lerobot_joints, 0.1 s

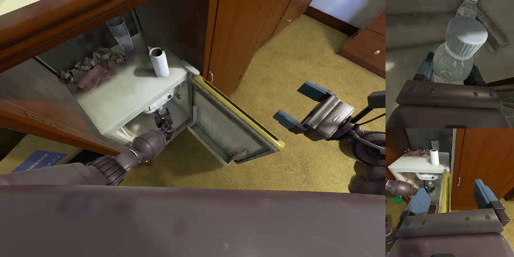R joints 10 40 18 139 -83 29 -67, 548 -261 775, 71 70 -9, 70 -68 22, 94. L joints 58 18 -30 51 -75 -47 120, 737 206 343, 88 31 -36, 33 -94 0, 60. Torso joints 25. Camera 352 2 1070, 36 1 -93, 3 -100 0
{"right_j1.pos": 10.0, "right_j2.pos": 39.8, "right_j3.pos": 18.2, "right_j4.pos": 139.5, "right_j5.pos": -83.2, "right_j6.pos": 28.6, "right_j7.pos": -66.7, "right_grip.pos": 100, "left_j1.pos": 58.1, "left_j2.pos": 17.8, "left_j3.pos": -29.8, "left_j4.pos": 50.6, "left_j5.pos": -74.7, "left_j6.pos": -47.0, "left_j7.pos": 119.6, "left_grip.pos": 64, "t1.pos": 25.4}

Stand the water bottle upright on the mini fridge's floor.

{"right_j1.pos": 10.0, "right_j2.pos": 39.8, "right_j3.pos": 18.2, "right_j4.pos": 139.4, "right_j5.pos": -83.2, "right_j6.pos": 28.7, "right_j7.pos": -66.8, "right_grip.pos": 100, "left_j1.pos": 58.0, "left_j2.pos": 16.3, "left_j3.pos": -25.6, "left_j4.pos": 49.4, "left_j5.pos": -72.3, "left_j6.pos": -52.7, "left_j7.pos": 119.1, "left_grip.pos": 53, "t1.pos": 25.6}
